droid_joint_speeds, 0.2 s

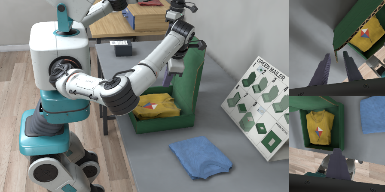R joints 123 65 -97 102 -52 93 53, 407 -240 282, 0 42 -91, -17 -89 -41, 0. L joints 118 10 -108 43 -61 108 -9, 557 147 283, -10 4 -99, -65 -76 4, 35. Torso joints 306. Base. Camera 40 -1216 824, 24 83 -50, 96 -26 3

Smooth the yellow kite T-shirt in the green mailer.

[0.00, 0.00, 0.00, 0.00, 0.00, 0.00, 0.01, 1.00, 0.12, 0.35, 0.03, 0.60, 0.03, -0.08, 0.23, 0.73, 0.000, 0.000, 0.000, 0.00]
